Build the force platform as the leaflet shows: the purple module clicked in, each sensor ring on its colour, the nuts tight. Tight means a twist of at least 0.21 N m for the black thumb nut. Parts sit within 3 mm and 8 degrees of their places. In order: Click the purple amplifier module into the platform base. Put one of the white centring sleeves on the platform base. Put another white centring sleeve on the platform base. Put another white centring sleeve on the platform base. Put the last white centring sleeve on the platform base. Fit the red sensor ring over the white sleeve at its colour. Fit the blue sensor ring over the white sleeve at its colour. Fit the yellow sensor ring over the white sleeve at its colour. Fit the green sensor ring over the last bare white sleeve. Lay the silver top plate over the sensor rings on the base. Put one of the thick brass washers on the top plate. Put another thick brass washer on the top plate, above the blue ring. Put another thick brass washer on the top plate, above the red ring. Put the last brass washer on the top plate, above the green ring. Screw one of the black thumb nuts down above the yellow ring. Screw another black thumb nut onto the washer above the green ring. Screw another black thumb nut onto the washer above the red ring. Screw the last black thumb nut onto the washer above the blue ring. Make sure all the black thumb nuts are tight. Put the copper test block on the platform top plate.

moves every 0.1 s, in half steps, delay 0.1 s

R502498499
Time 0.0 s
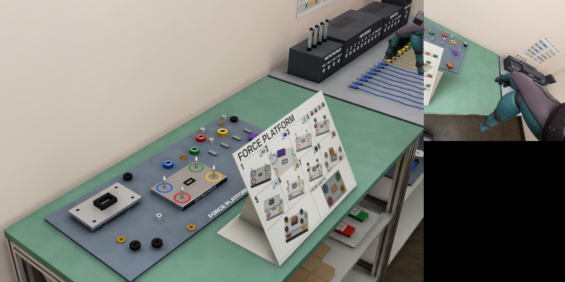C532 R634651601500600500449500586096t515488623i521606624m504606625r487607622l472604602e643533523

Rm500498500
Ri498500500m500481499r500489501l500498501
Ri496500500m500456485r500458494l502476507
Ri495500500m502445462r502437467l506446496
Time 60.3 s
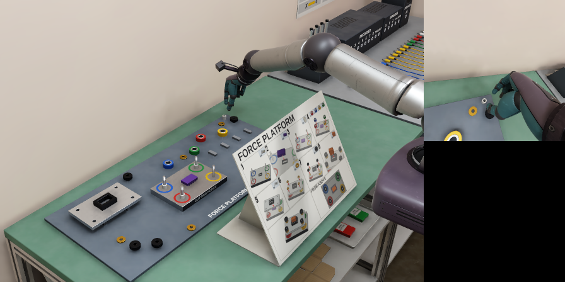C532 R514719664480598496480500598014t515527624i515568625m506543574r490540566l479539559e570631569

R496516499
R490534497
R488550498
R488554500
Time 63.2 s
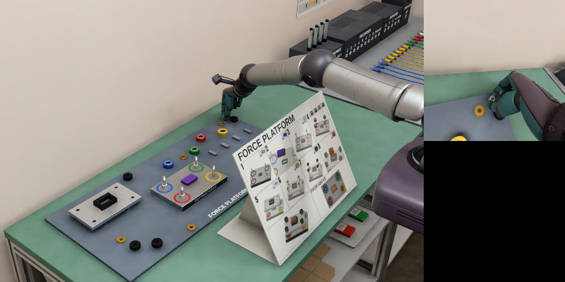C532 R512731664480598496480500598001t515534624i516557625m506544571r490540563l479539557e570642570

R502484498m500500497r500500497l500500498
R504458497t502514496m500500497r500500497l500500498
R502424488500490500500
R500394472500472500500m500500497r500501497l500501498
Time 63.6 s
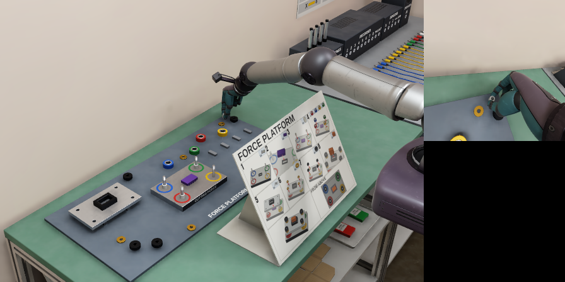C532 R512729664480598496480500598001t515535624i516557625m506544567r491540560l479540554e570641570

R498392438500454500500
R494416394500440500500m500500497
R486450357500434500500m500501498r499501499l500501499
R481476333500430500500
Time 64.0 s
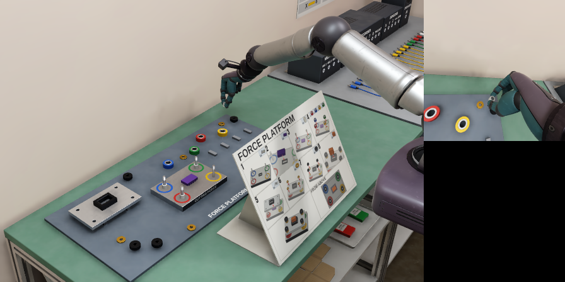C532 R512714657481598492462500592001t515534624i516557625m506544564r491541557l479540552e575621570

R478488323500428500500
R480494321500428500500m500500499r500502499
R480496323500428500500
R482498323498428500500
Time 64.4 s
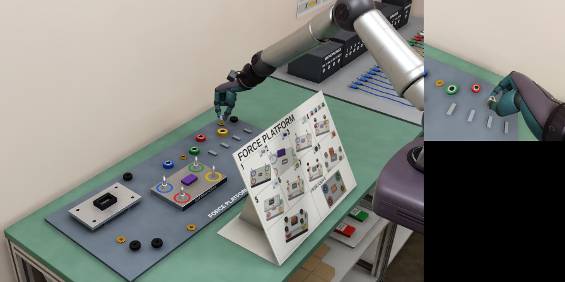C532 R508711627486598486427500568002t515534624i516557625m506545563r490543556l478541551e587605572

R482498325498428500500
R482498325498428500500e528490510
R482498327498430500500e515494504
R485502329498432500500e502498500
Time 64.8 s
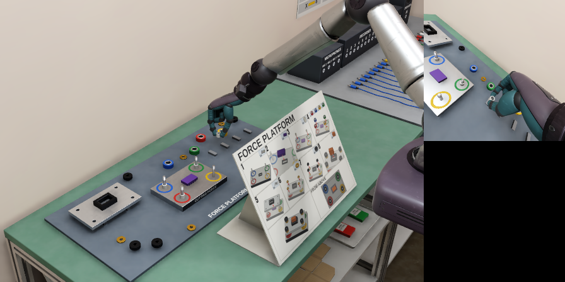C532 R505711599493598482406500535002t515534624i516557625m506545562r490543556l478541551e594601574

R487506346498438500500
R491512374498448500500
R494514412498464500500
R497510450498478500500
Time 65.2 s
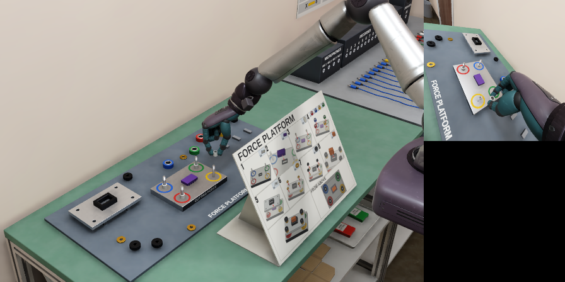C532 R503712576499598480400500503002t515534624i516557625m506545562r490543556l478541551e594601573

hold
R501500492
hold
hold
hold
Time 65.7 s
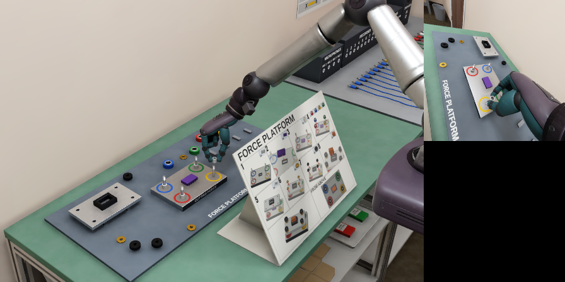C532 R503713572501598479400500496002t515534624i516557625m506545562r490543556l478541551e593602574

R502502500
R500506500
R498510502
R498512502
R500512500
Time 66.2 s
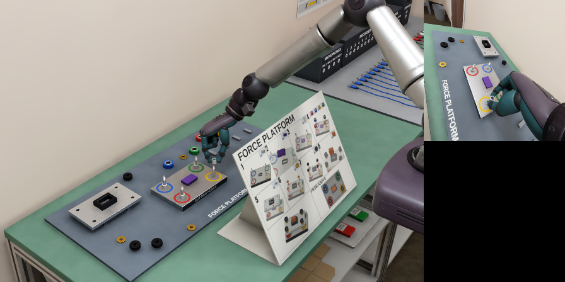C532 R503714572501598479400500496002t515534624i516557625m506545562r490543556l478541551e593603574

R502512500
R502512500
R502514500
R502514500t503515495
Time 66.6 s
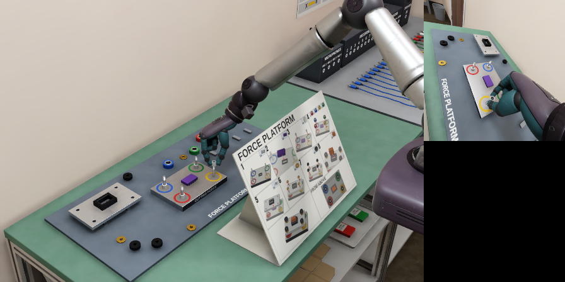C532 R502716572501598479400500496002t515534624i516557625m506545562r490543556l478541551e592605575

R502514500
R502514500
R502512500
R502512500
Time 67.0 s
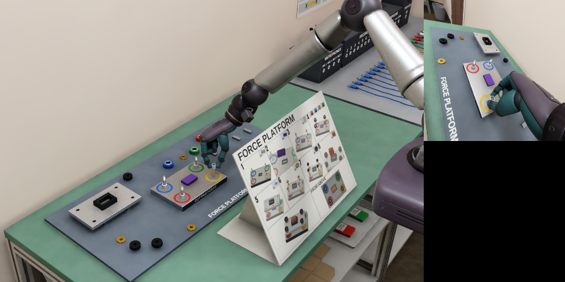C532 R502719572501598479400500496002t516535624i516557625m506545562r490543556l478541551e592607576

R502512500
R502514498
R502514498
R502514498
